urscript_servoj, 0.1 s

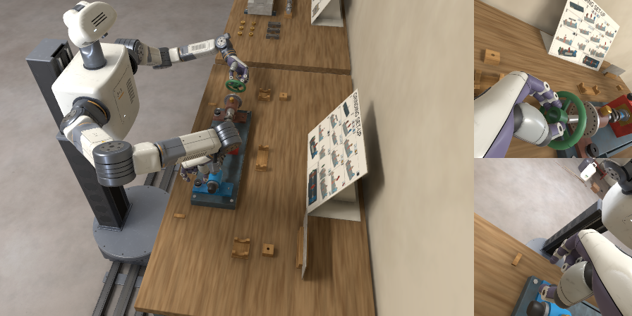R joints 119 45 -122 92 -45 108 42, 446 -280 183, 0 0 -100, -100 1 0, 22, tips 15 21 124, 15 72 125, 6 44 74, -10 40 66, -21 39 60. L joints 1 52 14 96 112 -69 22, 490 342 123, -9 -93 -35, -99 4 13, 19, tips 15 -29 124, 23 -62 125, 6 -64 125, -10 -43 56, -22 -42 51. Torso joints 634. Base. Camera 694 -1039 1145, -10 67 -74, 99 14 0
servoj([2.0853, 0.7786, -2.1359, 1.6052, -0.7928, 1.8830, 0.7257]) # right
rq_move(197) # right
set_thumb([0.015, 0.021, 0.124]) # right
set_index([0.015, 0.072, 0.125]) # right
set_middle([0.006, 0.044, 0.074]) # right
set_ring([-0.010, 0.040, 0.066]) # right
set_little([-0.021, 0.039, 0.060]) # right
servoj([0.0239, 0.9155, 0.2511, 1.6836, 1.9479, -1.2123, 0.3805]) # left
rq_move(204) # left
set_thumb([0.015, -0.029, 0.124]) # left
set_index([0.023, -0.062, 0.125]) # left
set_middle([0.006, -0.064, 0.125]) # left
set_ring([-0.010, -0.043, 0.056]) # left
set_little([-0.022, -0.042, 0.051]) # left
set_torso([0.634])
set_base([0.000, 0.000, 0.0000])

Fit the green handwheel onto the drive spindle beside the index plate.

servoj([2.0858, 0.7790, -2.1361, 1.6064, -0.7930, 1.8830, 0.7264]) # right
rq_move(198) # right
set_thumb([0.014, 0.021, 0.124]) # right
set_ring([-0.010, 0.040, 0.065]) # right
set_little([-0.021, 0.039, 0.059]) # right
servoj([-0.0085, 0.8432, 0.2766, 1.6309, 2.0137, -1.2098, 0.3931]) # left
rq_move(242) # left
set_thumb([0.017, -0.050, 0.117]) # left
set_index([0.022, -0.054, 0.122]) # left
set_middle([0.006, -0.052, 0.120]) # left
set_ring([-0.010, -0.044, 0.055]) # left
